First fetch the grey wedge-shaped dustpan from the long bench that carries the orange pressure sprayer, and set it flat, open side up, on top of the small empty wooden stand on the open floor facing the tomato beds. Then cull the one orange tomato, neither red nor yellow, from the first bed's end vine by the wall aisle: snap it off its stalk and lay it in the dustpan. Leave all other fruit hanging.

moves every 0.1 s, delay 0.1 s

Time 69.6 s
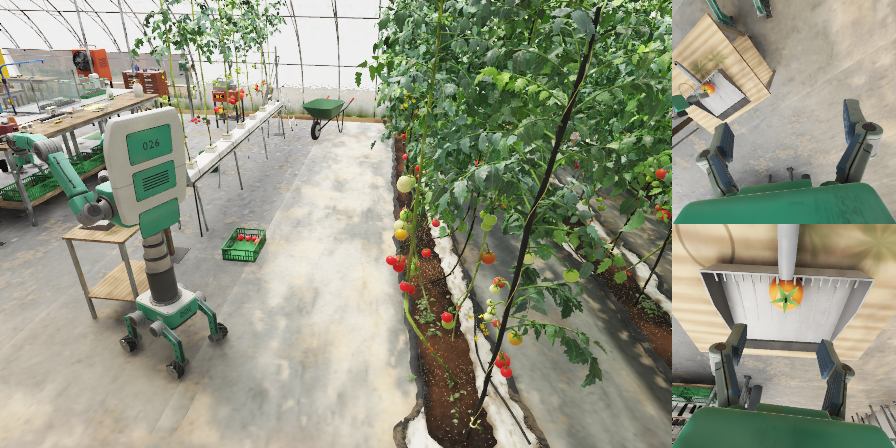C529 R116802854479598506472500404086e205760879 L077718763500600500453500412116e150662717

R528463493
R521475495
R513483497
R506492498
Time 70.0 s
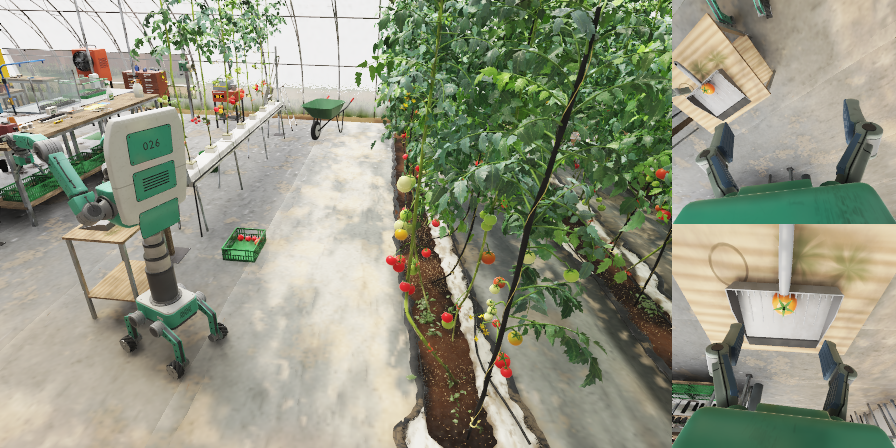C529 R126789852480598506472500404088e211755886 L077717763500600500453500412116e150662717

R502496499500500500503
R501499499
hold
hold
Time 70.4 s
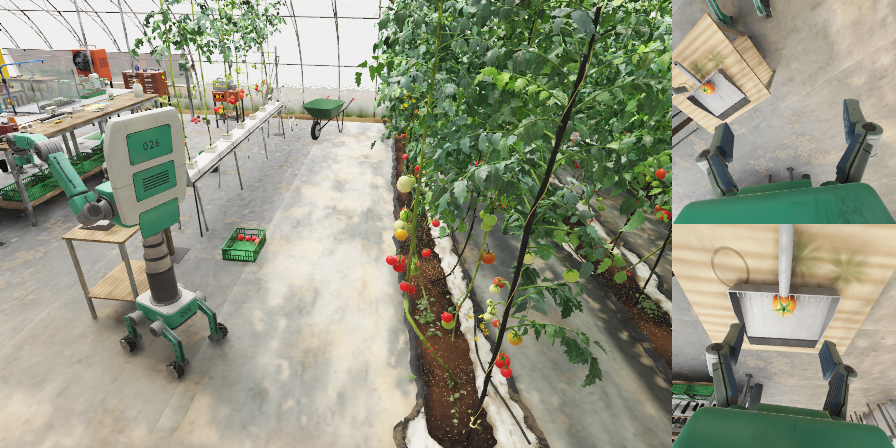C529 R127788852480598506472500404088e211754887 L077718763500600500453500412116e150662717

hold
hold
hold
hold
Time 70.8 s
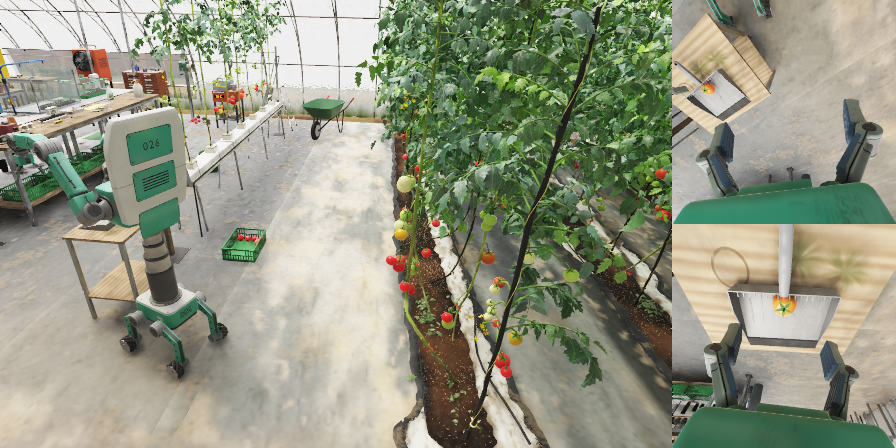C529 R127788852480598506472500404091e211754887 L077718763500600500453500412116e150662717

hold
hold
hold
hold
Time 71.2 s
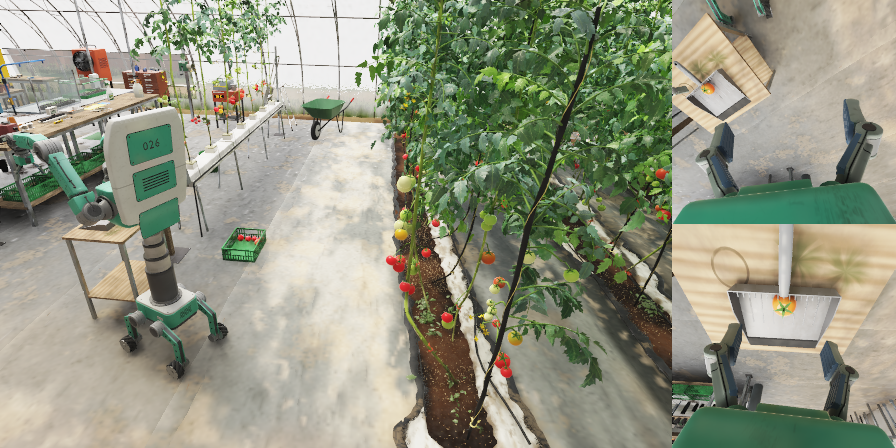C529 R127788852480598506472500404091e211754887 L077718763500600500453500412116e150662717

done
